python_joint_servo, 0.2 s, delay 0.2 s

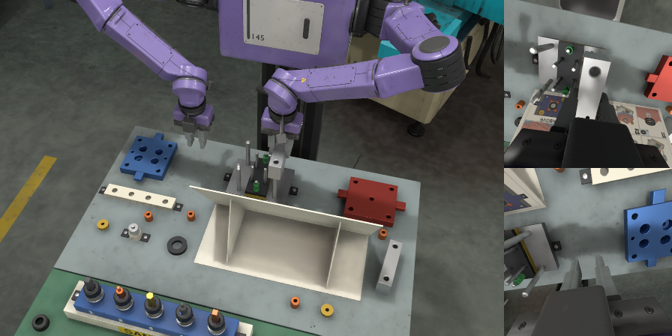R joints 124 46 35 139 -79 -63 100, 319 -180 951, 0 0 -100, 2 -100 0, 24. L joints 109 27 62 129 -68 -76 -61, 319 50 984, 0 0 -100, 0 100 0, 32. Torso joints 847. Base. Camera 1202 211 1975, -62 -17 -77, -26 97 0
right.servo_j([2.162, 0.804, 0.602, 2.428, -1.385, -1.097, 1.741])
right.gripper.move(0.024)
left.servo_j([1.894, 0.471, 1.080, 2.255, -1.179, -1.332, -1.058])
left.gripper.move(0.032)
torso.move(0.847)
base.move(0.000, 0.000, 0.000)

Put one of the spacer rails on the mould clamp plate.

right.servo_j([2.159, 0.804, 0.601, 2.427, -1.390, -1.095, 1.743])
left.servo_j([1.839, 0.461, 1.065, 2.238, -1.245, -1.324, -1.044])
left.gripper.move(0.021)
torso.move(0.848)
